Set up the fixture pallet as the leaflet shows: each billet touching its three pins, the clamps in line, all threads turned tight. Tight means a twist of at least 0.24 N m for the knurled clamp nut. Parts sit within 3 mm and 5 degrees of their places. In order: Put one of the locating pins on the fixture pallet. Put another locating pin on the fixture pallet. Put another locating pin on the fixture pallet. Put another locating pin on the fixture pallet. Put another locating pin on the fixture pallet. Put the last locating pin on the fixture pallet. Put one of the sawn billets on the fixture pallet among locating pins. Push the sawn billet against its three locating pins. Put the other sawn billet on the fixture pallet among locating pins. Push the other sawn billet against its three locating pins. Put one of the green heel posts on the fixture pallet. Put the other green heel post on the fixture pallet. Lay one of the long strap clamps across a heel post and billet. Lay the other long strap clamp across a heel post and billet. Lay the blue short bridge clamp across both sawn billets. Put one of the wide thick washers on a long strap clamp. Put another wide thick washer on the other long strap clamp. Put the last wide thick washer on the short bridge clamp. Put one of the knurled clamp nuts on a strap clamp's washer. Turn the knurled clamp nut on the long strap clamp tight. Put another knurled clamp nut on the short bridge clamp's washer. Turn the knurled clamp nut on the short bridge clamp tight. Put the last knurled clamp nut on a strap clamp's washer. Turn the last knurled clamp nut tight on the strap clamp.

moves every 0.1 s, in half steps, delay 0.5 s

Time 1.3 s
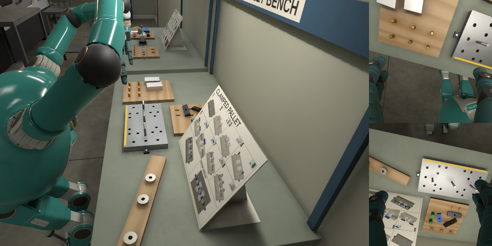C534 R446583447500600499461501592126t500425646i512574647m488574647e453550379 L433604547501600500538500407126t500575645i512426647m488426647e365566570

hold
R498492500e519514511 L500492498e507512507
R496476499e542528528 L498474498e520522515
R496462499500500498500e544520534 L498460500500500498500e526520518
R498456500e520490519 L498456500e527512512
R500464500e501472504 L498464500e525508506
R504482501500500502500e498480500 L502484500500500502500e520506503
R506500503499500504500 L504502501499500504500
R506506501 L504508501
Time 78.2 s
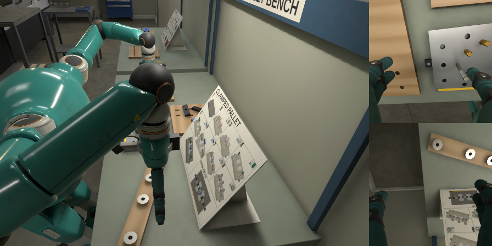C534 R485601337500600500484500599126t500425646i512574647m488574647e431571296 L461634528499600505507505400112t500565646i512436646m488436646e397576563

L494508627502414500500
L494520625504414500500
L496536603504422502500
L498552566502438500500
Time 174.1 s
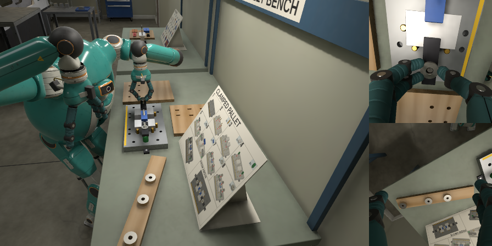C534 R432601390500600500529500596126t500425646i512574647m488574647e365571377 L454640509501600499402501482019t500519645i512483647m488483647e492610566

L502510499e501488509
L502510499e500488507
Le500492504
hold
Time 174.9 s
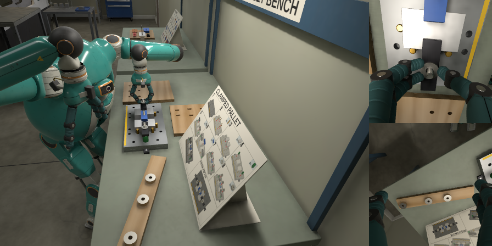C534 R432601390500600500529500596126t500425646i512574647m488574647e365571377 L454644508501600499402501482019t500519645i512483647m488483647e492605570

Lt500501500i500499500m500499500
L500500500t500502500i500497500m500497500
Lt500503500i500496500m500496500
Lt500505500i500494500m500493500
Lt500513500i500487500m500487500
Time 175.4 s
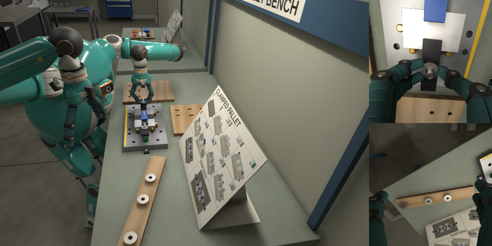C534 R432601390500600500529500596126t500425646i512574647m488574647e365571377 L454644508501600499402501482019t500519646i512483647m488483647e492605570

Li500488500m500488500
hold
hold
hold
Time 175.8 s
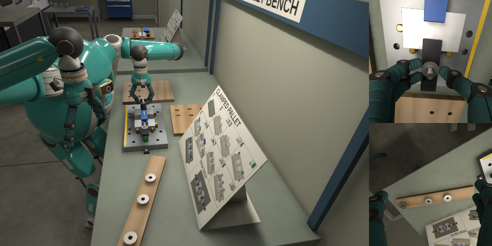C534 R432601390500600500529500596126t500425646i512574647m488574647e365571377 L454644508501600499402501482026t500522646i512479647m488480647e492603571

hold
L500494500e501484502
L500476500e502458503
L515460502500494500500e499436517
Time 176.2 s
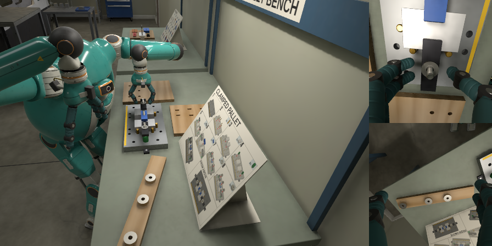C534 R432601390500600500529500596126t500425646i512574647m488574647e365571377 L454644508501600499402501482050t500534646i512467647m488467647e492603571

L554458507500478500500e494440544
L590466513501464502500e489464558
L612480518501458502500
L622492519500456500500
L625500519502454499500
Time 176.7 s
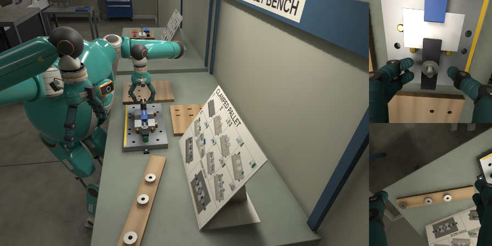C534 R432601390500600500529500596126t500425646i512574647m488574647e365571377 L454642508501600499402501482051t500534646i512467647m488467647e493599571

L625502519502454499500
L624502518501456497500
L622502519501456497500
L625502519502454499500
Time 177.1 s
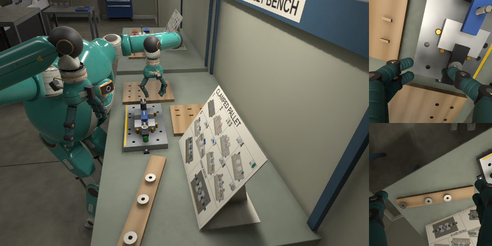C534 R432601390500600500529500596126t500425646i512574647m488574647e365571377 L471634511500600499408500460051t500534646i512467647m488467647e491591581

L624502518502454499500
L623504516501454497500
L620510515501456497500
L618524516501456497500
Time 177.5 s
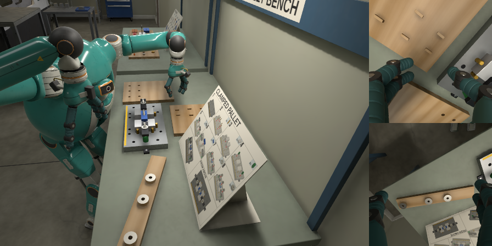C534 R432601390500600500529500596126t500425646i512574647m488574647e365571377 L497634514500600500427500432051t500534646i512467647m488467647e489592587

L603542514501458497500
L566558508501466497500
L532556502501476497500
L512536500501488497500
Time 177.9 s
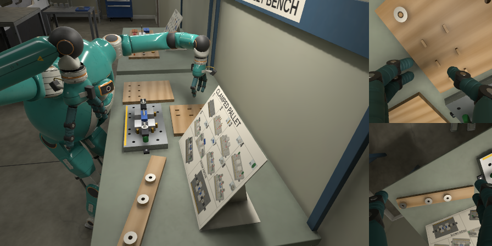C534 R432601390500600500529500596126t500425646i512574647m488574647e365571377 L524635518499600500454500411051t500534646i512467647m488467647e490592583

L503512498
hold
hold
hold
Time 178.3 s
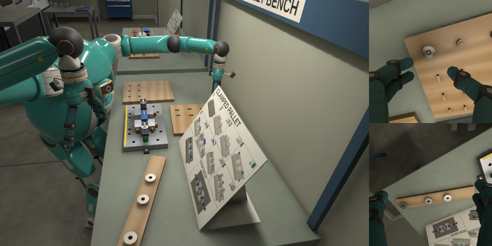C534 R432601390500600500529501596126t500425646i512574647m488574647e365571377 L545642522499600500482499402051t500534646i512467647m488467647e492595573

L501508497t500498500i500503500m500502500
L501520497t500494500i500506500m500505500
L502530499m500505500
L500534500t500494500i500506500m500506500
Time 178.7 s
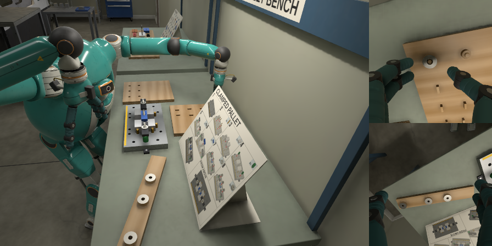C534 R432601390500600500529500596126t500425646i512574647m488574647e365571377 L547647522500600500487500401051t500534646i512467647m488467647e492597572

L500532500t500494500i500507500m500506500
L500522500t500494500i500506500m500506500
L500512500t500494500i500507500m500506500
Lt500494500i500507500m500506500
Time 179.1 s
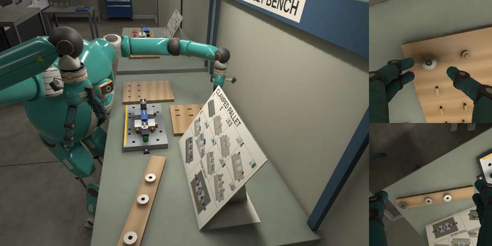C534 R432601390500600500529500596126t500425646i512574647m488574647e365571377 L547650521500600500487500401044t500531646i512470647m488470647e492599572

Lt500494500i500507500m500506500
Lt500494500i500507500m500506500
Lt500498499i500503499m500501499
Lt500495498i500505498m500503499
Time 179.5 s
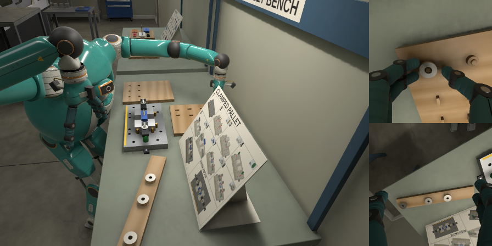C534 R432601390500600500529500596126t500425646i512574647m488574647e365571377 L547655521500600500487500401030t500524646i512477647m488476647e492601572

Lt500492497i500507497m500505498
Lm500506498
Lm500506498
hold
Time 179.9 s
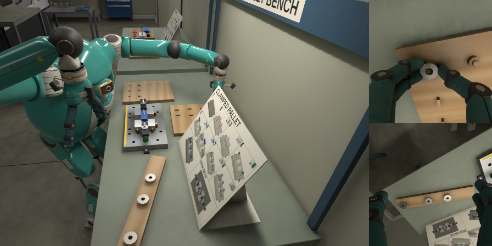C534 R432601390500600500529500596126t500425646i512574647m488574647e365571377 L547656521500600500487500401020t500519646i512482648m488481647e492601572

hold
L500486500
L499468498
L493440497500510500500
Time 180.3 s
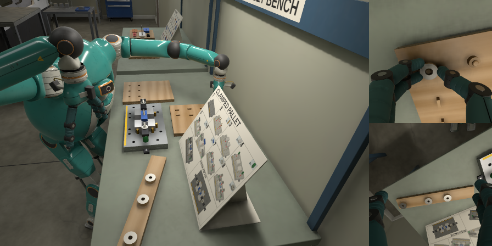C534 R432601390500600500529500596126t500425646i512574647m488574647e365571377 L547656521500600500487500401019t500518646i512483647m488481647e492601572

L483418492500524500500
L457412480500534500500
L428424467500540500500
L405452457500542500500
L393476453499542503500
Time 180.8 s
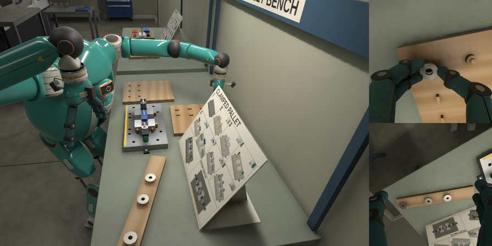C534 R432601390500600500529500596126t500425646i512574647m488574647e365571377 L547653521500600500487500401019t500518646i512483647m488482647e492600572

L390492451499542503500
L389498449501542502500e501496494
L386500448501542502500e500480488
L386500448499542503500e501476478
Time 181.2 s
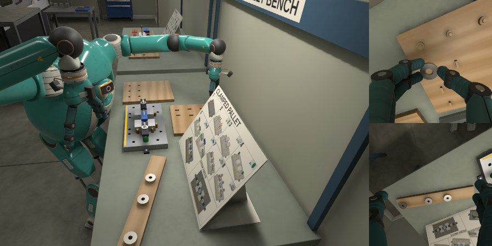C534 R432601390500600500529500596126t500425646i512574647m488574647e365571377 L538636517501600500465500406019t500518646i512483647m488482647e492592575

L389498449499540503500
L390504451499540503500
L389498449498542501500
L387500450498542501500
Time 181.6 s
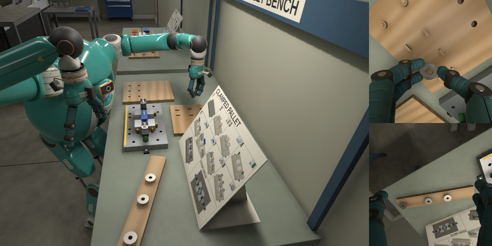C534 R432601390500600500529500596126t500425646i512574647m488574647e365571377 L514633507501600500438501422019t500518646i512483647m488482647e492591576

L387504450501542502500
L392510451501540502500
L412520460499534503500
L438526472498526501500
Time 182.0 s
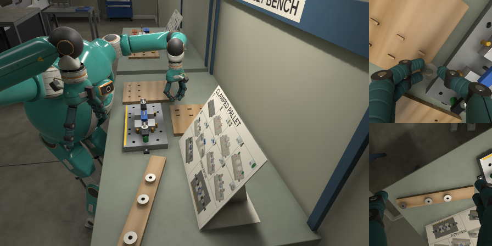C534 R432601390500600500529500596126t500425646i512574647m488574647e365571377 L487633495501600500415501448019t500518646i512483647m488482647e492588567

L468518487498514501500
hold
hold
L502500499500500500500
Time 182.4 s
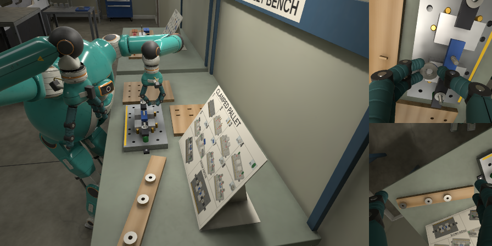C534 R432601390500600500529500596126t500425646i512574647m488574647e365571377 L466634486501600500404501473019t500518646i512483647m488482647e492588554

hold
L500504500
L501510502
L501512502
